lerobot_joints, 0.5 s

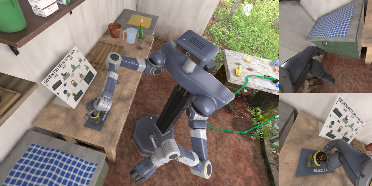R joints 18 101 -101 70 72 -102 119, 584 -178 135, 0 0 -100, 34 -94 0, 34, tips 15 23 124, 24 72 126, 6 72 125, -9 39 63, -21 38 57. L joints 58 64 -55 110 51 -98 28, 490 276 172, 0 0 -100, -100 0 0, 96, tips 15 12 123, 21 -106 124, 4 -106 125, -13 -107 122, -28 -104 102. Torso joints 584. Base. Camera 631 313 982, -39 -45 -80, -84 53 11
{"right_j1.pos": 17.8, "right_j2.pos": 100.7, "right_j3.pos": -101.4, "right_j4.pos": 70.3, "right_j5.pos": 71.9, "right_j6.pos": -101.9, "right_j7.pos": 119.2, "right_grip.pos": 35, "right_thumb_x.pos": 14.6, "right_thumb_y.pos": 22.6, "right_thumb_z.pos": 124.5, "right_index_x.pos": 24.1, "right_index_y.pos": 71.6, "right_index_z.pos": 125.8, "right_middle_x.pos": 6.1, "right_middle_y.pos": 71.7, "right_middle_z.pos": 125.4, "right_ring_x.pos": -9.4, "right_ring_y.pos": 39.5, "right_ring_z.pos": 63.2, "right_little_x.pos": -21.2, "right_little_y.pos": 38.5, "right_little_z.pos": 57.3, "left_j1.pos": 58.4, "left_j2.pos": 64.4, "left_j3.pos": -54.7, "left_j4.pos": 110.4, "left_j5.pos": 51.4, "left_j6.pos": -98.2, "left_j7.pos": 28.4, "left_grip.pos": 100, "left_thumb_x.pos": 15.1, "left_thumb_y.pos": 12.0, "left_thumb_z.pos": 123.1, "left_index_x.pos": 21.1, "left_index_y.pos": -105.7, "left_index_z.pos": 124.2, "left_middle_x.pos": 4.0, "left_middle_y.pos": -106.2, "left_middle_z.pos": 125.3, "left_ring_x.pos": -12.5, "left_ring_y.pos": -106.9, "left_ring_z.pos": 121.5, "left_little_x.pos": -28.1, "left_little_y.pos": -104.4, "left_little_z.pos": 102.2, "t1.pos": 584.2, "forward.pos": 0.0, "left.pos": 0.0, "turn_left.pos": 0.0}

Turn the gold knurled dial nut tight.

{"right_j1.pos": 23.5, "right_j2.pos": 102.5, "right_j3.pos": -101.5, "right_j4.pos": 79.0, "right_j5.pos": 69.3, "right_j6.pos": -93.2, "right_j7.pos": 109.0, "right_grip.pos": 36, "right_thumb_x.pos": 14.8, "right_thumb_y.pos": 22.5, "right_thumb_z.pos": 124.7, "right_index_x.pos": 24.3, "right_index_y.pos": 72.5, "right_index_z.pos": 125.8, "right_middle_x.pos": 6.4, "right_middle_y.pos": 72.3, "right_middle_z.pos": 125.5, "right_ring_x.pos": -9.6, "right_ring_y.pos": 40.5, "right_ring_z.pos": 65.6, "right_little_x.pos": -20.8, "right_little_y.pos": 38.6, "right_little_z.pos": 58.6, "left_j1.pos": 58.3, "left_j2.pos": 64.6, "left_j3.pos": -54.5, "left_j4.pos": 110.5, "left_j5.pos": 51.5, "left_j6.pos": -98.4, "left_j7.pos": 28.5, "left_grip.pos": 100, "left_thumb_x.pos": 15.1, "left_thumb_y.pos": 12.0, "left_thumb_z.pos": 123.1, "left_index_x.pos": 21.1, "left_index_y.pos": -105.7, "left_index_z.pos": 124.2, "left_middle_x.pos": 4.0, "left_middle_y.pos": -106.2, "left_middle_z.pos": 125.3, "left_ring_x.pos": -12.5, "left_ring_y.pos": -106.9, "left_ring_z.pos": 121.5, "left_little_x.pos": -28.1, "left_little_y.pos": -104.4, "left_little_z.pos": 102.2, "t1.pos": 583.1, "forward.pos": 0.0, "left.pos": 0.0, "turn_left.pos": 0.0}
